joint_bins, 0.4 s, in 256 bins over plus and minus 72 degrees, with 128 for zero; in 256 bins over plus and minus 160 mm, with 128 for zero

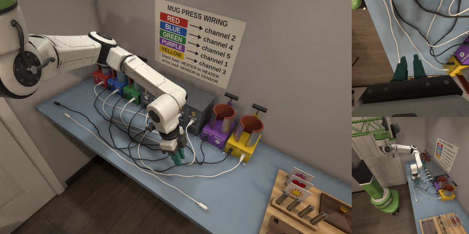R joints -28 73 111 118 -59 -61 -18, 614 -260 122, 6 -34 -94, 98 19 0, 20. Torso joints 529. Base. Camera 228 -443 736, 63 36 -69, 55 -83 8

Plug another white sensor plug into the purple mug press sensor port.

158 122 121 113 127 125 130 53 126 128 128 128
